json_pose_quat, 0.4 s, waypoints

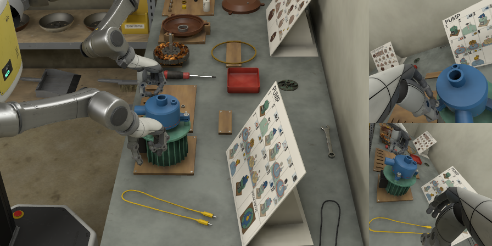R 583 -328 228, 1 0 -100, 70 71 0, 44, tips 14 21 134, 25 80 135, 6 81 135, -11 43 71. L 556 15 190, 6 -10 -99, -87 -49 0, 0, tips 18 -39 122, 19 -61 125, 7 -48 68, -11 -46 60. Base. Camera 798 -1569 1246, -7 80 -59, 100 6 -4
{"right": {"position": [0.583, -0.328, 0.228], "rotation": [0.003, 0.381, 0.925, 0.000], "gripper": 0.044, "thumb": [0.014, 0.021, 0.134], "index": [0.025, 0.080, 0.135], "middle": [0.006, 0.081, 0.135], "ring": [-0.011, 0.043, 0.071]}, "left": {"position": [0.556, 0.015, 0.190], "rotation": [0.029, 0.863, -0.502, 0.051], "gripper": 0.000, "thumb": [0.018, -0.039, 0.122], "index": [0.019, -0.061, 0.125], "middle": [0.007, -0.048, 0.068], "ring": [-0.011, -0.046, 0.060]}, "base": [0.000, 0.000, 0.000]}

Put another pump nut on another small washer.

{"right": {"position": [0.582, -0.328, 0.228]}, "left": {"position": [0.558, 0.015, 0.171], "rotation": [0.034, 0.862, -0.502, 0.059], "gripper": 0.001, "thumb": [0.018, -0.044, 0.121], "index": [0.020, -0.055, 0.122], "ring": [-0.012, -0.047, 0.060]}}
